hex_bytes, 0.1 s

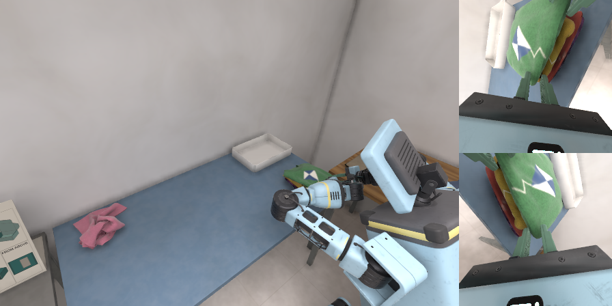R 573 803 925, -50 62 60, -20 -76 61, 22. L 466 805 855, -29 62 73, 45 76 -47, 20. Base. Camera 911, 1 57 82, 100 -2 0

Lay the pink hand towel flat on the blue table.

7FE7EC7B981C8087FBCC08068137C07E37FD7FBC72800800800
